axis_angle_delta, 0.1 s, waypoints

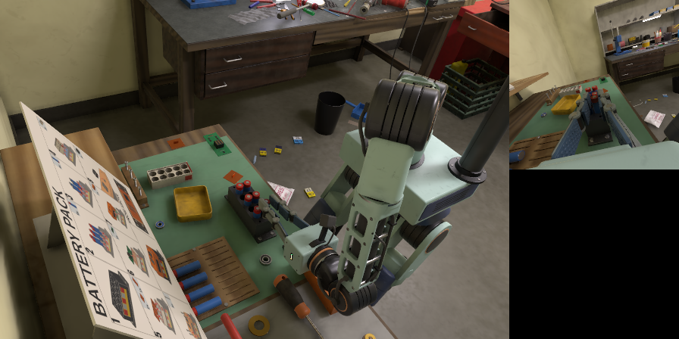R 357 -37 94, 0 -99 -12, -100 0 0, 17. Base. Camera 790 469 795, -44 -60 -67, -85 51 11

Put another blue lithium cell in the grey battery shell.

position: 0.0 0.0 0.0; rotation: 0.62 -0.78 0.01 0.5; gripper: 0.9
base: 0.0 0.0 0.0
